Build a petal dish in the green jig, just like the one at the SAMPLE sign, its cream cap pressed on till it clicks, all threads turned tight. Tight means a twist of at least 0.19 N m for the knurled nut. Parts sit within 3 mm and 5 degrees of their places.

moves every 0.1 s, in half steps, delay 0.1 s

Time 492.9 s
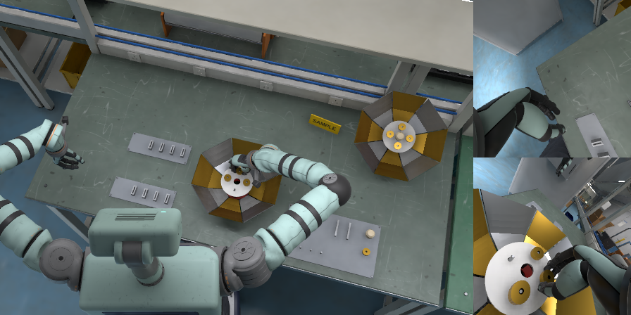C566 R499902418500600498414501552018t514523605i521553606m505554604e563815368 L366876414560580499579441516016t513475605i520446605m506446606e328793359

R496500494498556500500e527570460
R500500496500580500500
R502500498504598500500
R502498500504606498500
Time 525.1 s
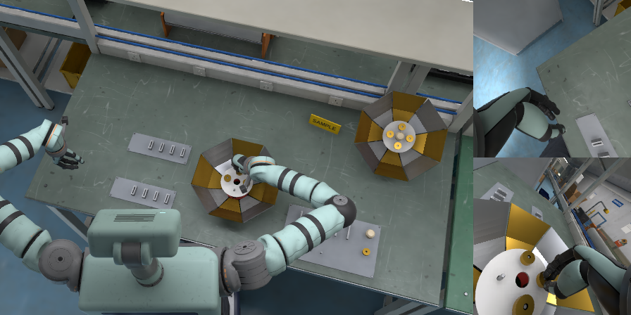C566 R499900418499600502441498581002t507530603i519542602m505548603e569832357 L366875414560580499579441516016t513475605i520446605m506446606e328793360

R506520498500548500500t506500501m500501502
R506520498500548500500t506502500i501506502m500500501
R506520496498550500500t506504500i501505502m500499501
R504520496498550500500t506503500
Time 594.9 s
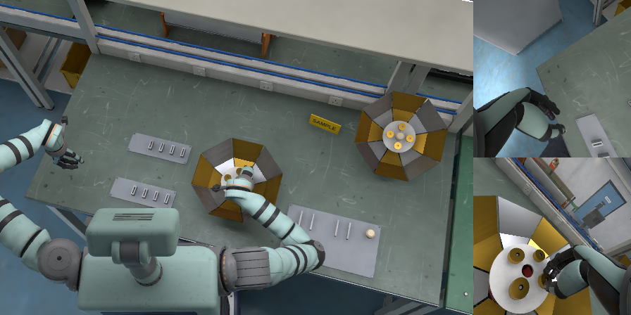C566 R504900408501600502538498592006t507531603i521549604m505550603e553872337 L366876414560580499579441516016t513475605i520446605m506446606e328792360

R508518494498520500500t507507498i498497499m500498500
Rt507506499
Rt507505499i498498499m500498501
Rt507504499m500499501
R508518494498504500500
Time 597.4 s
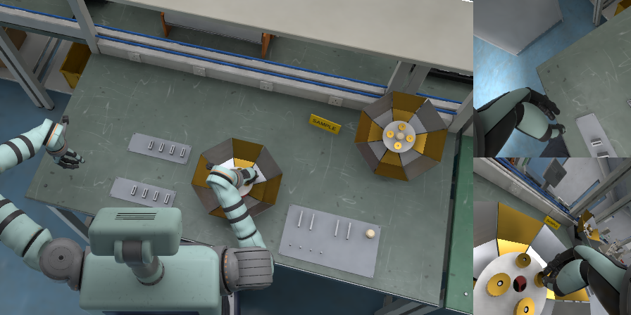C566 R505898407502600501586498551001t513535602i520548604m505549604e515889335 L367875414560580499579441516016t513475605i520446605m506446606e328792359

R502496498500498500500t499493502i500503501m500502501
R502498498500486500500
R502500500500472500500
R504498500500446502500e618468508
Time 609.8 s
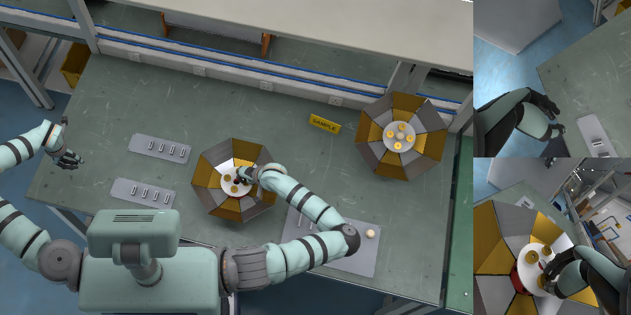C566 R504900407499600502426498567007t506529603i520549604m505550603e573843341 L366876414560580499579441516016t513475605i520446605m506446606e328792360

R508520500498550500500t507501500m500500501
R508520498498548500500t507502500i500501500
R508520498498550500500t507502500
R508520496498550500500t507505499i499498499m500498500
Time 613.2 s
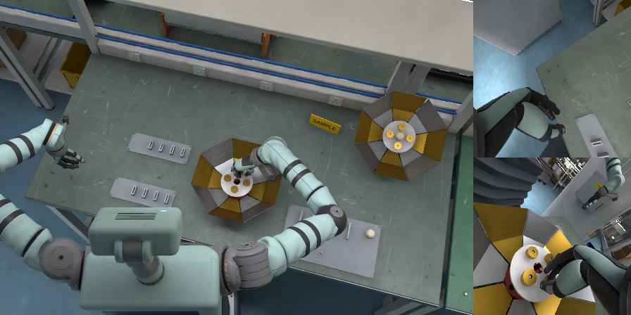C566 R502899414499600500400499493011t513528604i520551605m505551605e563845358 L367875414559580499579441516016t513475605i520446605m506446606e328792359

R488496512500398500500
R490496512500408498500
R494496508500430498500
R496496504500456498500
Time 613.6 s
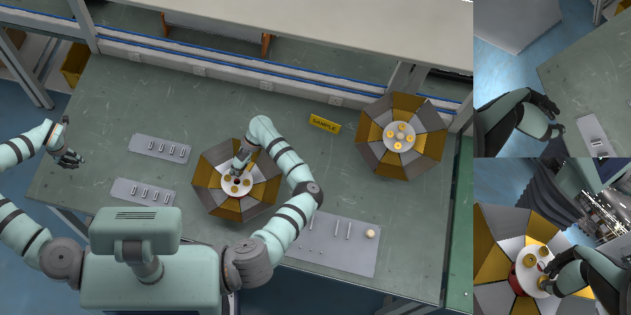C566 R500899417498600499433498426011t513528604i520551605m505551605e547844374 L367876414559580499579441516016t513475605i520446605m506446606e328792359

R500496500500478498500
hold
hold
hold
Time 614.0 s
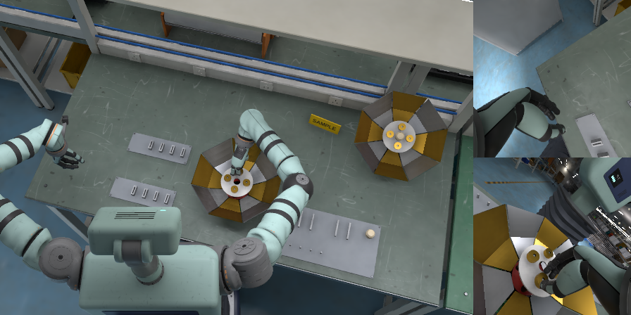C566 R499899418499600498450498413011t513528604i520551605m505551605e542842378 L366875414560580499579441516016t513475605i520446605m506446606e328792359

R500500500
R500504500
R502506498
R502508496
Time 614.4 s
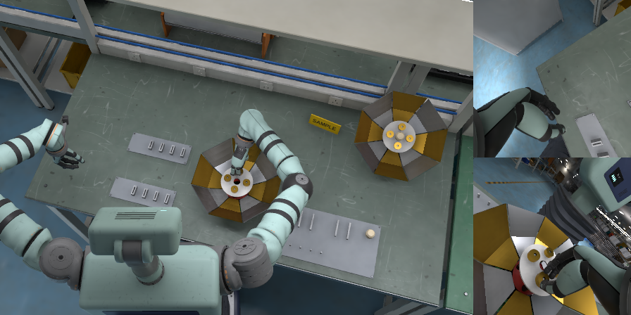C566 R499899418499600498450498413011t513528604i520551605m505551605e542843378 L367876414560580499579441516016t513475605i520446605m506446606e328792359

R502510498500502500500
R502514498500508500500
R502518500502516500500i500502501
R504522500500526498500
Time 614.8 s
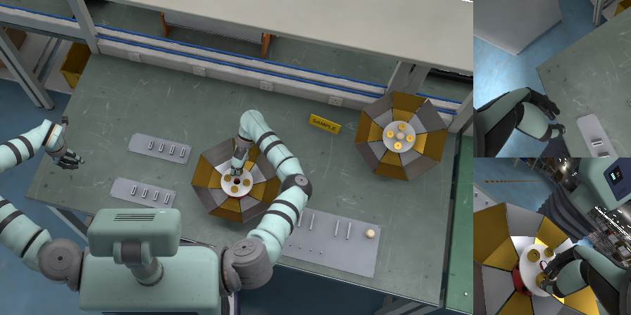C566 R499900418499600498448498415009t512528604i520549605m505550605e542843378 L366875414560580499579441515016t513475605i520446605m506446606e328792359

R504522502500536498500t501500500i500503501m500502501
R504522502500544500500
R502522502500548500500i500505502
R502522504500548498500t503499501m500501502
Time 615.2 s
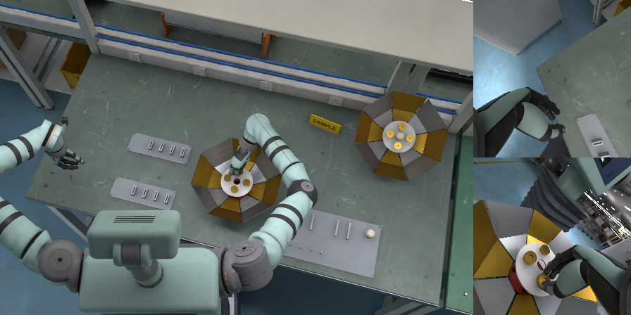C566 R499900418498600498428498431009t510528604i520548604m505551604e546845374 L366875413560580499579441515016t513475605i520446605m506446606e328792360

R502522504500548498500t504499501i500507503
R502522504502548500500t504499501i501508503
R504522504502548500500t505499501i501509503
R504522504500550500500t505499500i501510502
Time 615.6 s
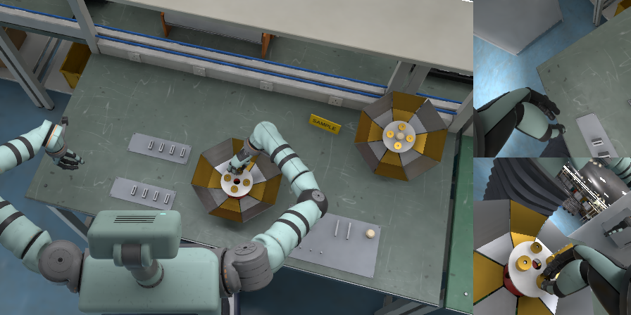C566 R499900418498600500408498461008t511528604i519547604m506551604e553847368 L366875413560580499579441515016t513475605i520446605m506446606e328792360

R504522504498550498500i501511503m499501502
R506522504500548498500t504498500i501512503
R506522504500548500500i501512503
R506522504500548500500i501513503
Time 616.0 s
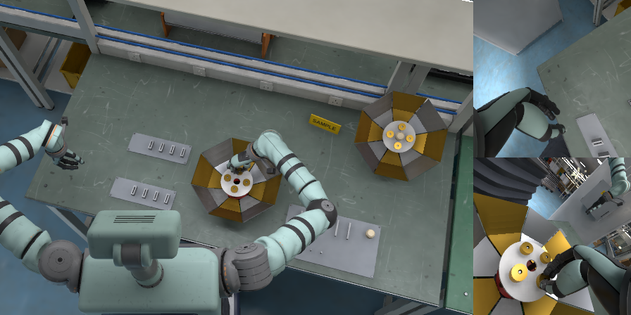C566 R499900418498600500400498496010t514528604i519548604m506552605e560847361 L366875413560580499579441515016t513475605i520446605m506446606e328792360

R506522504498550498500
R508522504498550498500i501506501m499499502
R504520500500548500500i500495499
R502520496500548500500t499497501i500491498m500496499
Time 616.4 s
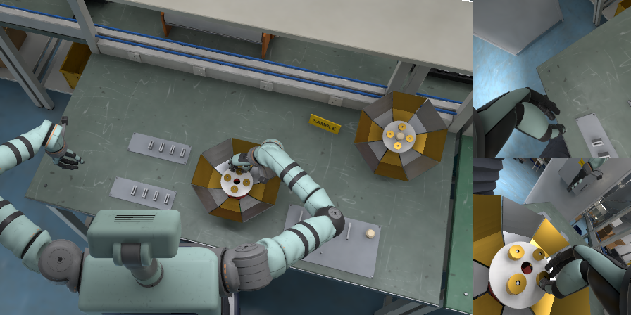C566 R499900418499600501406499533016t515529604i520560607m505554607e564847355 L366875414560580499579441516016t513475605i520446605m506446606e328792360

R502520494500548502500t498502499i499490497m500494497
R502518496500548502500t499503500i499491498
R502518496500548500500
R504518496500548500500
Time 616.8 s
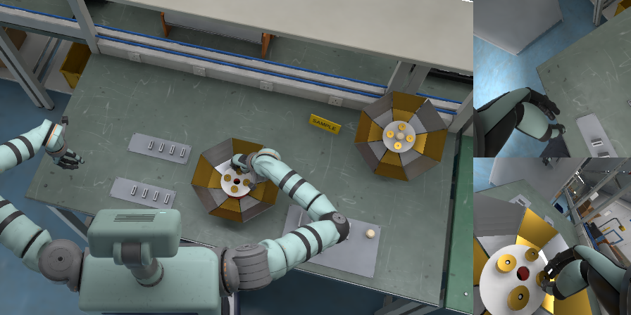C566 R499900418499600501424499564012t512529603i521554606m505552606e567847351 L366875414560580499579441516016t513475605i520446605m506446606e328792360

R504520496500548502500
R504518494500548502500t504504500m500495498
R504518494500548500500t504505499i499495498
R504518496500548500500t505505499m500494497
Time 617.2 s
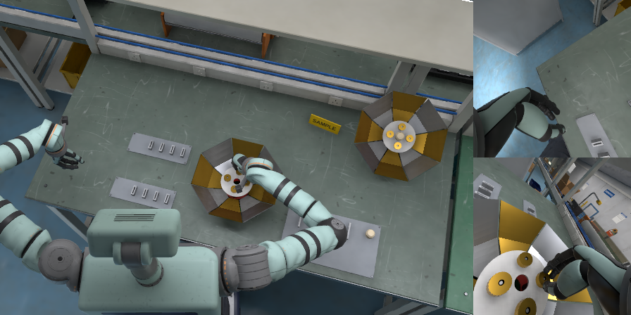C566 R499900418499600502451498587009t508530603i521551605m505552606e565852347 L366875414560580499579441516016t513475605i520446605m506446606e328792360

R504518496498548500500t506506498m500493497
R504518494498548500500i498496499
R504518494500540500500t508505500m500494498
R504516494500530500500i498497500
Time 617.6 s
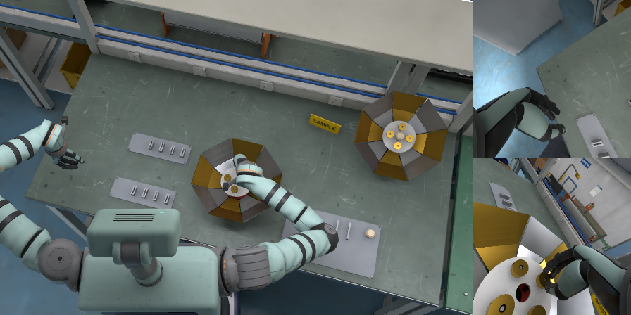C566 R499900418500600502485498599007t504531602i521548604m506552605e560860346 L366876414560580499579441516016t513475605i520446605m506446606e328792360

R506516494498518500500
Rt511503500i499499500
Rt511500501i499500500m499496499
Rt511499501i499501500m499497499
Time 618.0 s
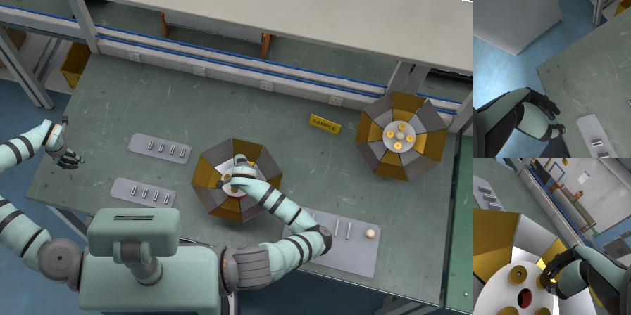C566 R499900418500600503498497600006t502531602i520547604m505551605e557864346 L366876414560580499579441516016t513475605i520446605m506446606e328792359

Rt511497502i499502501
R506510494m500498500
R506504494
R506496494t508499501i499500500m500496499
R504492496
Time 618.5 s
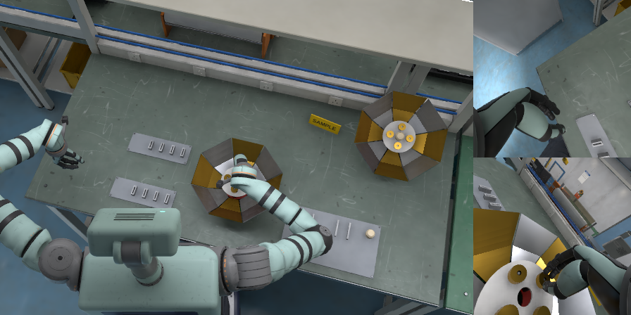C566 R499900418500600503499497600010t510529603i520550605m505553606e557864346 L366876414560580499579441516016t513475605i520446605m506446606e328792359

R502490496t502499500i500500499m500497498
R502488496t500498500i500502500m500500499
Rt500497501i500504501m500504500
R500496496t500500501i500501501m500501501
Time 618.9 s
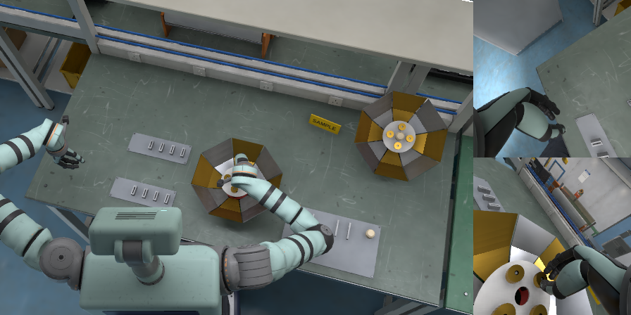C566 R500898418500600502499498600010t513527604i520551605m505550605e558863346 L367875414560580499579441516016t513475605i520446605m506446606e328792359

R498498494500486500500t500503500i500499500m500498500
R498500492500468500500t500501500i500499500m500499500
R498500486498440500500
R498498480498416500500
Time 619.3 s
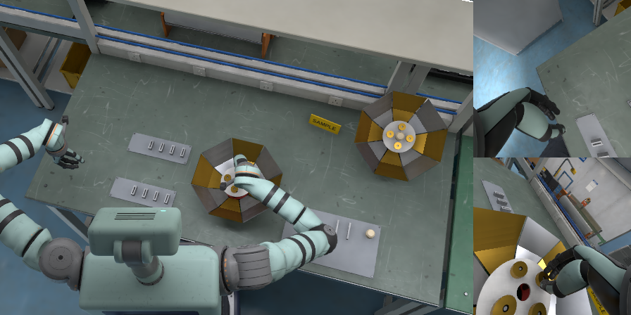C566 R499899417500600502481498598010t513528604i520551605m505550605e560861346 L366876414560580499579441516016t513475605i520446605m506446606e328792359

R496496478500404502500
R496496478500396502500e528440516
R496496478500396502500e508460526
R494496478498396502500e492480534
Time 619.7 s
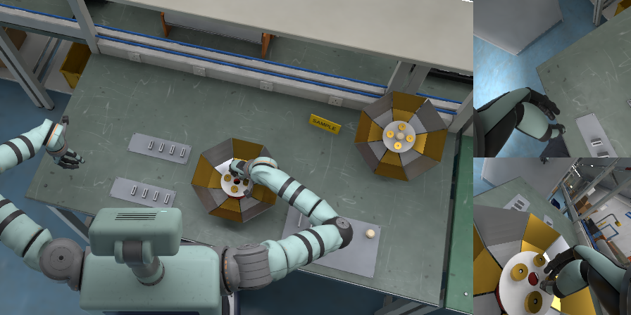C566 R498899412500600501419499559011t513528604i520551606m505551605e569847347 L367875414560580499579441516016t513475605i520446605m506446606e328792359

R494496478498394502500e477496544
R492496478498394502500
R492496476498394502500
R492496476498394500500
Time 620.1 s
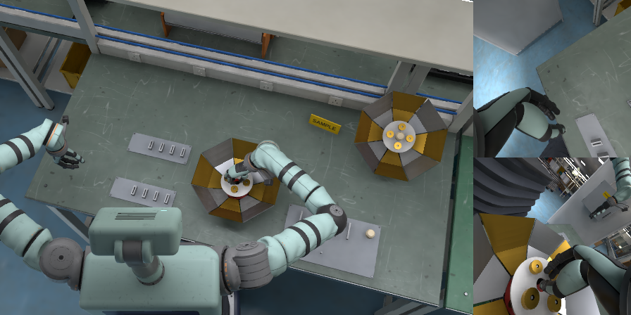C566 R497899407499600500402499483011t513527604i520551606m505551605e565845356 L367875414559580499579441516016t513475605i520446605m506446606e328792359

R492496478498398500500
R494496480498406500500
R494496484500430498500
R496496488500456498500
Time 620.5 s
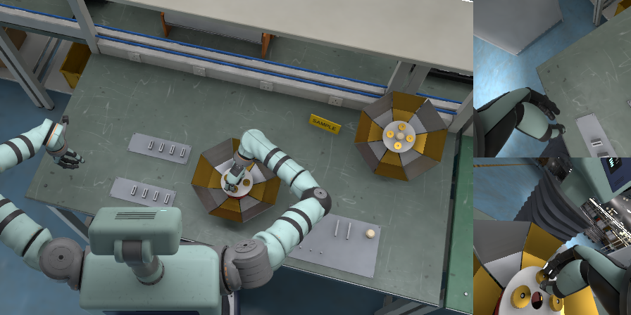C566 R495899403498600499438498422011t513527604i520551606m505551605e555844368 L367876414560580499579441516016t513475605i520446605m506446606e328792359

R500498492500478500500
R502498496500492500500
hold
hold
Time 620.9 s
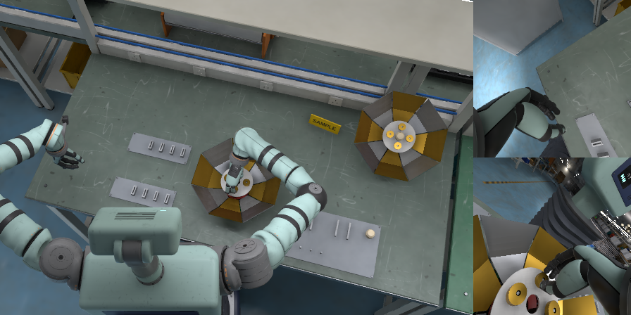C566 R495898402499600499451498413011t513527604i520551606m505551605e552843371 L367875414560580499579441516016t513475605i520446605m506446606e328792359

R500502498
R498506498
R500506498
R502506498500502500500
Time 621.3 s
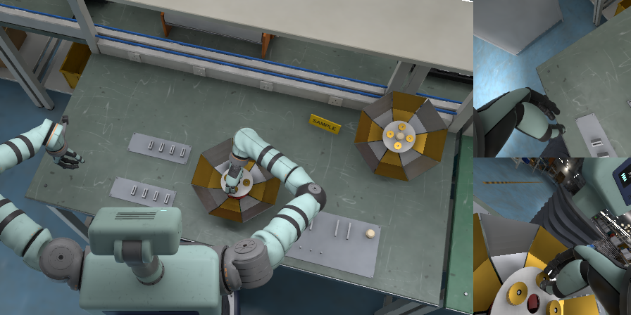C566 R494900402499600498451498413011t513527604i520551606m505551605e551844371 L367876414560580499579441516016t513475605i520446605m506446606e328792359

R502510498500504500500
R502514498500508498500
R502518500500518498500
R504520500500526500500t501501500m500501502
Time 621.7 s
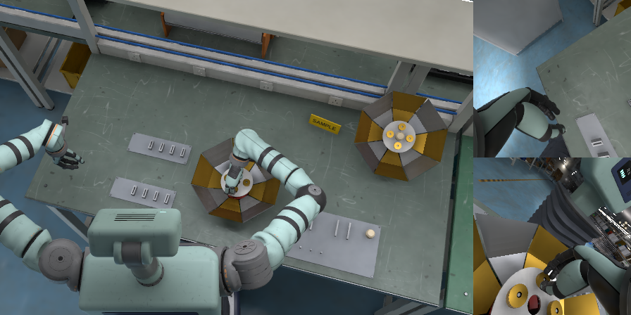C566 R494900402499600498446498416011t512527604i520550605m505550604e551844371 L366875414560580499579441515016t513475605i520446605m506446606e328792359

R504520502500536500500t501503499i500499500m500501501
R502520502500544500500t503508498i500497499m500498500
R504520502500546500500t503513496i499495498m500496499
R504520504500548498500t504514496m499495499
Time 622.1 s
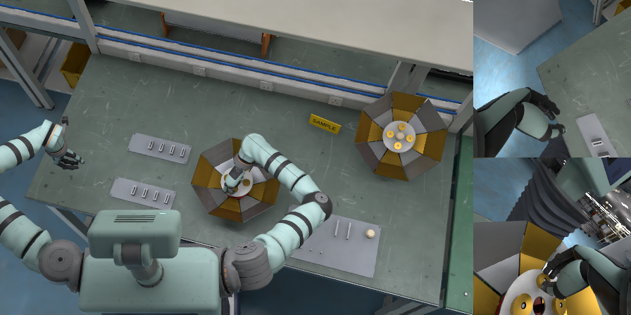C566 R494900401498600499425498434009t510528604i520549604m506551604e556846366 L367875414560580499579441515016t513475605i520446605m506446606e328792360

R504520504500550498500t505514496i498495499
R502520504500548500500
R502520504500548500500t506511497i498495499
R502520504500550500500t507507498i498497499m500502501
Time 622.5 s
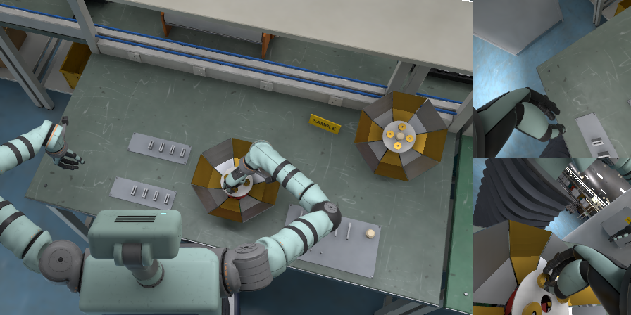C566 R495900401498600499406498465004t507530603i521549604m505546603e561846359 L367875413560580499579441515016t513475605i520446605m506446606e328792360

R502520504500550500500t507504499i498498500m501503501
R502518504502548498500t508502500i498500500m501504501
R502518506502548498500t508500501m501504502
R502518506500550500500t507499501i498501501m500504502
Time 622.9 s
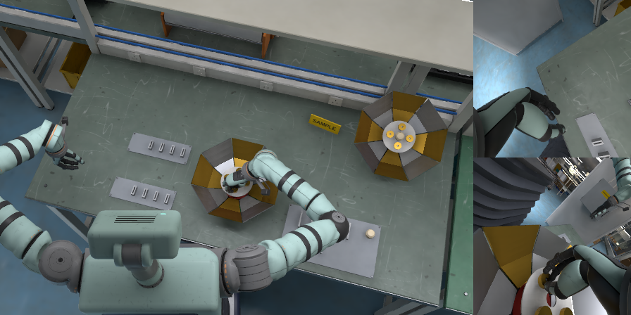C566 R495900401499600500400499501004t505531602i521549604m505547602e566846352 L366875413560580499579441515016t513475605i520446605m506446606e328792360

R504518504500548500500t507501501i498499500m500503502
R506518502500548500500t508503500i499498500m500502502
R506518502500550500500
R506518502500550498500i499499500e502522472
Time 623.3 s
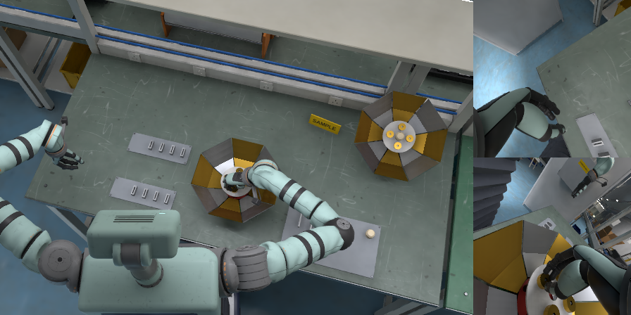C566 R494900401498600501407498537005t504530603i521548604m505548603e570846346 L366875413560580499579441516016t513475605i520446605m506446606e328792360

R508518502500550498500t509503500i499500500e498530470
R508518500498550500500t510502501m500502502e494534470
R508518498498548500500t510501501i499501501e490540472
R508518498498548498500
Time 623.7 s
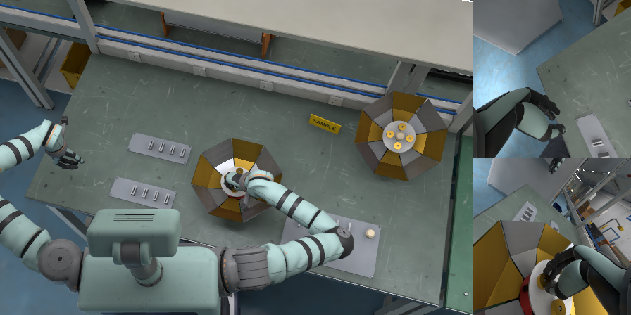C566 R494900402498600502426498567006t504530603i521548604m505549603e570850341 L366875414560580499579441516016t513475605i520446605m506446606e328792360

R508518498498550498500t509502500
R510520500498550498500
R510520500498550500500
R510520498498550500500t507505500i499499500m499498501
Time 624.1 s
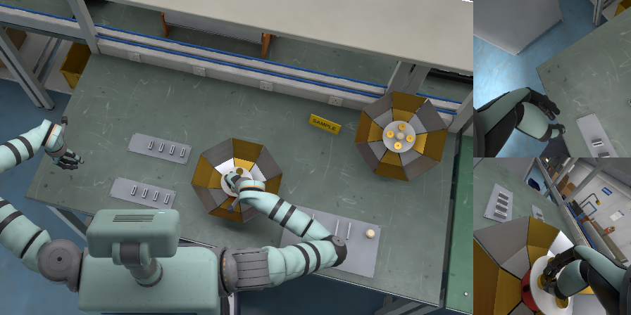C566 R494900402499600502455498589008t506529603i520548605m506552603e566858337 L366876414560580499579441516016t513475605i520446605m506446606e328793360

R510520498498550498500t507509498i499497499m499496500
R510520498498548498500t508511498m499494500
R510520496498542500500t508509498m499494500
R510520496498532500500t509508498m498495500
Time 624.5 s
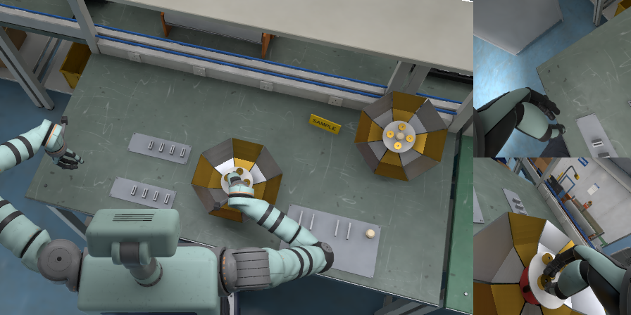C566 R494900402500600503488497599008t504530603i520548604m507553603e559868335 L366876414560580499579441516016t513475605i520446605m506446606e328792360

R510520496496520498500t510506499i500499500
Rt510505500m498496501
Rt510504500i500501500
R510518494498502500500m499497500
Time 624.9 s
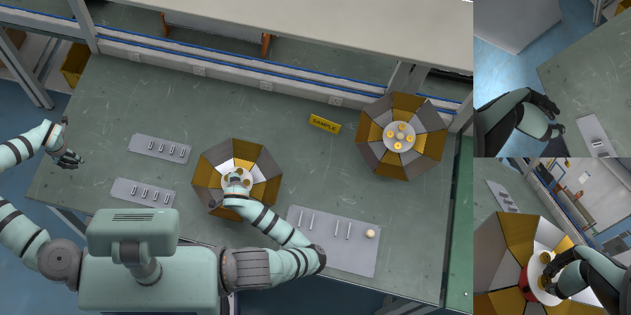C566 R494900402501600503499497600008t504530603i520547604m506553605e554873334 L366876414560580499579441516016t513475605i520446605m506446606e328792360

Rt509502500
Rt509501501i499501501m499497500
Rt509503500i499500500m499496499
R510512496t509506499i499499500m499495499
R510506496
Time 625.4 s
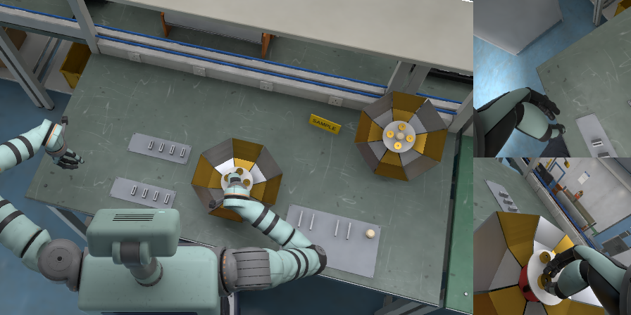C566 R494900401500600503499497600009t505530603i521548604m505554605e554873334 L366876414560580499579441516016t513475605i520446605m506446606e328792360

R508498498i499498500
R508492498m500494498
R506488496t505504499i499499499m500496498
R502488496t503499500i499501499m500499499
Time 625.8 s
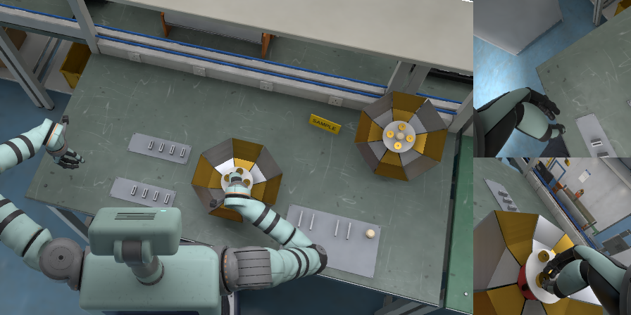C566 R495899401500600502500498600006t511532603i520550605m505551604e554873334 L367876414560580499579441516016t513475605i520446605m506446606e328792359

Rt501492502i500505501m500504502
R500496500500498500500t500494502i500503501m500503502
R500498502500486500500t500502500i500499500m500499500
R498498504500468500500t500500501i500499500m500498500
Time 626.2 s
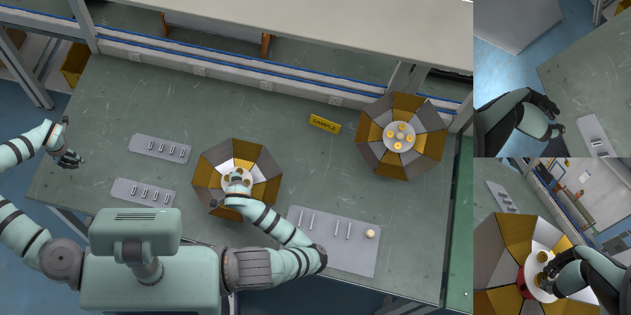C566 R495898401501600502497498600013t513527604i520552605m505553605e554873334 L366875414560580499579441516016t513475605i520446605m506446606e328792359

R496500506498440500500
R494500508498416502500t500498500
R494498510498402502500t500499500
R494496514500396502500
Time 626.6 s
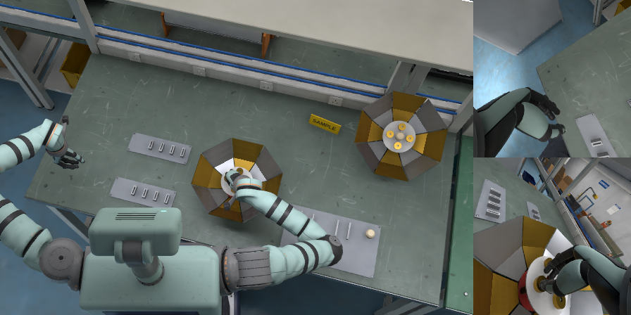C566 R494899403501600501448500586011t513528605i520551605m505551605e563862338 L367875414560580499579441516016t513475605i520446605m506446606e328792359

R492496516500396504500e509444554
R492494518500396504500e487470558
R492494516500396502500e467488568
R490496514498394502500e451498577
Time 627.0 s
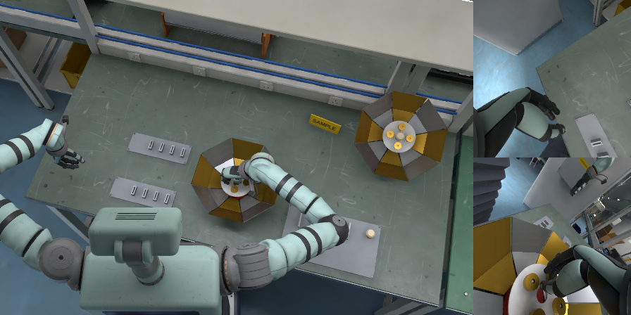C566 R492899407500600501403499523011t513528605i520551605m505551605e566849349 L367875414559580499579441516016t513475605i520446605m506446606e328792359

R490496514498394502500
R488496514498394502500
R488496512498398500500
R490496510500406498500
